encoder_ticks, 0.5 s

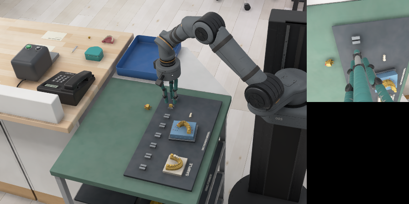R joints 33 78 44 87 -15 57 19, 41 -482 60, 0 0 -100, -58 81 0, 26. Torso joints 775. Base. Camera 1315 -8 1255, -69 -30 -66, -33 94 -9
2422,2934,2554,3033,1872,2700,2260,26,775,0,0,2048

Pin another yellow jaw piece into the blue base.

2415,2942,2580,3033,1881,2670,2285,26,775,0,0,2048
